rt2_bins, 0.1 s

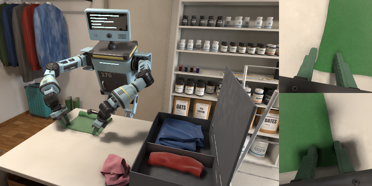R 573 -110 817, -7 44 -90, 100 0 -7, 31. L 575 109 819, -7 -45 -89, -100 -1 8, 32. Base. Camera 1455 673 1467, -89 -28 -35, -31 95 4

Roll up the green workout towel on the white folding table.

0 127 128 127 128 128 128 197 127 128 127 128 128 128 195 128 128 128
